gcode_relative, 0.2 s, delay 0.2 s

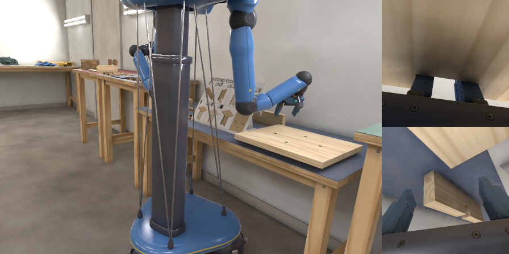R 441 -328 810, 34 38 -86, -75 66 0, 94. L 345 435 1130, 96 -25 14, 26 97 -1, 31. Base. Camera -1008 -762 1089, 78 57 -26, 60 -80 4

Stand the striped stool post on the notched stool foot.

T2 G91 G1 X14.6 Y-4.2 Z9.8 A-0.8 B-2.2 C-0.1 S45.4
